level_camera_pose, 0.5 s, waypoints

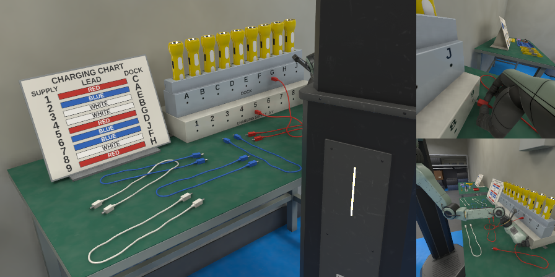R 378 571 1641, -28 88 38, 80 0 61, 1, tips 24 40 129, 25 67 131, 8 54 75, -14 52 67. Base. Camera 599, -3 40 92, 100 7 0
R594643660472588538580500561001t500500500i500500500m500500500r500500500 B500500500

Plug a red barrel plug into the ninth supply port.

R593643662472588538580500561000t501510495i502490494m500500499r500501500
